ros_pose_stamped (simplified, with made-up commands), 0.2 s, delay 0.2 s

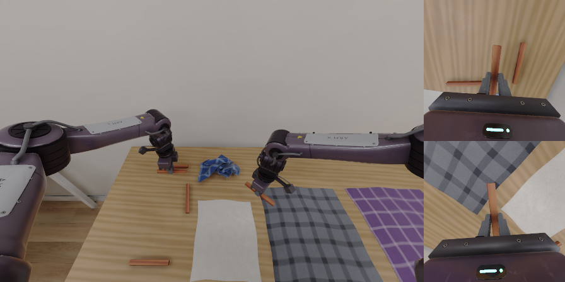R 458 -201 909, 0 0 -100, -72 70 0, 15. L 566 190 913, 0 0 -100, 100 -1 0, 16. Base. Head 0 45. Camera 139 -2 1534, 70 0 -71, 0 -100 0
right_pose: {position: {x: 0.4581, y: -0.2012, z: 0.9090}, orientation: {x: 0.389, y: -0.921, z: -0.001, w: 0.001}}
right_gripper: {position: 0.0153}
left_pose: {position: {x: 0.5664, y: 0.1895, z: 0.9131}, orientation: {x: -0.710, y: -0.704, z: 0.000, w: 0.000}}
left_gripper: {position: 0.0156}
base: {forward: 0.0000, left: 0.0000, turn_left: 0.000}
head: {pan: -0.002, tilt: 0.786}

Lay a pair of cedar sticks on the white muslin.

right_pose: {position: {x: 0.4164, y: -0.1453, z: 0.8982}, orientation: {x: 0.519, y: -0.855, z: -0.001, w: 0.002}}
right_gripper: {position: 0.0110}
left_pose: {position: {x: 0.5357, y: 0.1952, z: 0.9127}, orientation: {x: -0.710, y: -0.704, z: 0.001, w: 0.000}}
left_gripper: {position: 0.0108}
head: {pan: -0.001, tilt: 0.786}
